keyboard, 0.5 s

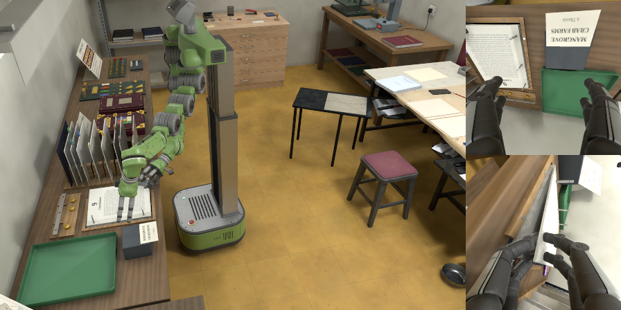R -445 1174 1387, -53 36 -76, -12 -93 -36, 0, tips 19 -8 146, 18 5 145, -18 5 144, -18 -8 146. L -436 1008 1077, -32 94 9, 18 16 -97, 126, tips 18 74 147, 18 -74 147, -18 -74 147, -18 74 147. Base. Camera 1208, -1 58 81, 100 1 0

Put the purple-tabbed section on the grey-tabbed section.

R> f2 i1 l1 thumb 0 -3 1 index 0 3 5 middle 0 4 6 ring 0 -2 2
